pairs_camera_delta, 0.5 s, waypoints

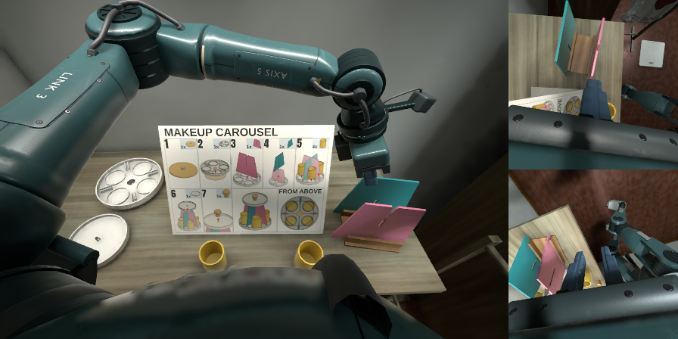R 450 176 301, -25 64 73, -8 74 -67, 25. L 223 17 422, 42 65 63, -14 73 -67, 0. Base. Head 19 48. Camera 583, 0 -67 -74

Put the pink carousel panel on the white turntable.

R: position x=+0 y=+0 z=+0 | L: position x=+32 y=+25 z=+20 rotation rx=+0.0 ry=+0.0 rz=+0.0 grip=+22 | base forward=+0 left=+0 turn_left=+0.0 | head pan=+0.1 tilt=+0.0
